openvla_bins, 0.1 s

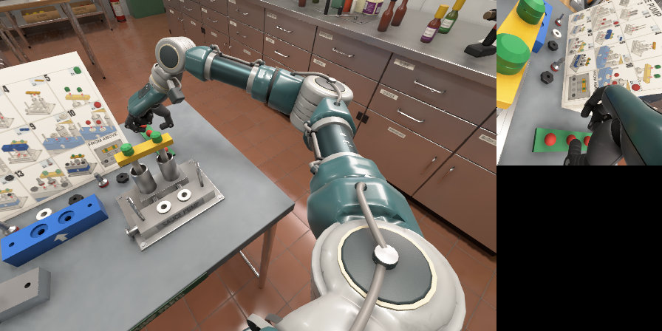R -259 -95 622, -5 57 82, -96 20 -20, 21, tips 17 22 106, 17 72 108, 6 44 74, -10 41 66, -21 39 59. Base. Head -47 49. Camera 1347, 0 -66 -75

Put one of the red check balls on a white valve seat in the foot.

128 128 128 128 128 128 57 128 128 128 128 128 128 128 128 128 128 128 128 128 128 128 122 113 134 128 128
